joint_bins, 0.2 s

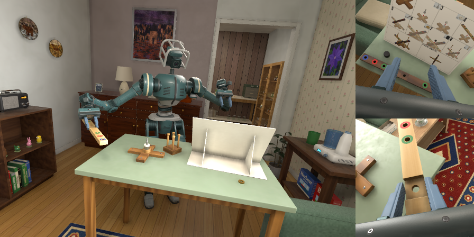R joints -10 51 41 89 -98 73 -43, 433 -577 936, 74 22 -64, 28 -96 0, 36. L joints 36 56 -9 132 -121 90 29, 467 269 1089, 73 -19 -65, -25 -97 0, 50. Torso joints 385. Base. Camera 1489 -486 1264, -90 36 -24, 35 93 9

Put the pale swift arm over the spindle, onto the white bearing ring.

131 130 115 142 141 137 120 0 128 128 128 128 128 128 128 116 128 128 128 128
